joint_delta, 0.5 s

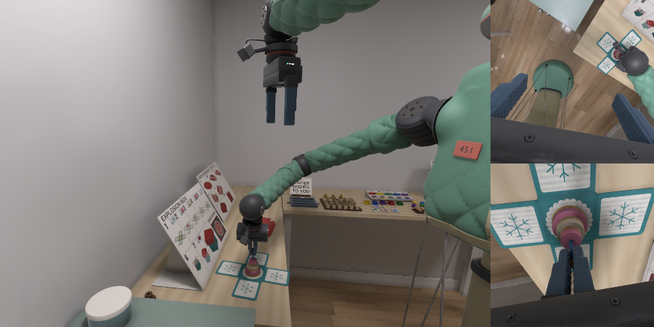R joints 39 58 -59 114 56 -100 -22, 619 -387 942, -9 -25 -97, 95 -32 0, 5. L joints 107 19 -83 106 -72 97 -92, 632 -109 1444, 0 0 -100, 0 -100 0, 110. Torso joints 882. Base. Camera 824 419 1457, -21 -96 -20, -98 21 0

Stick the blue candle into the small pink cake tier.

R499502501503500500502499 L501501501501501500501500 B500500500
